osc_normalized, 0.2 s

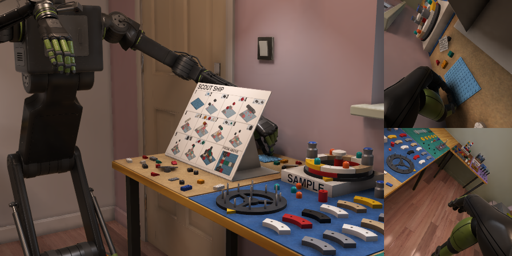R 492 -164 347, 0 0 -100, 100 0 0, 96, tips 15 -12 123, 21 106 124, 4 106 125, -13 107 122, -28 104 102. L 514 587 18, 3 32 -95, -100 8 -1, 10, tips 14 -29 124, 15 -64 126, 7 -45 63, -11 -43 56, -22 -42 51. Base. Camera 1794 -647 416, -81 57 -17, 57 82 -1

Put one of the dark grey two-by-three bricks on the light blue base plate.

[0.000, 0.000, 0.000, 0.000, 0.000, 0.000, -1.00, 0.000, 0.000, 0.000, 0.000, 0.000, 0.000, 0.000, 0.000, 0.000, 0.000, 0.000, 0.000, 0.000, 0.000, 0.000, -0.002, 0.003, 0.007, 0.000, 0.000, 0.000, 0.70, -0.007, 0.029, 0.000, -0.001, -0.035, 0.001, 0.000, 0.000, 0.000, 0.000, 0.000, 0.000, 0.000, 0.000, 0.000, 0.000, 0.000, 0.000]
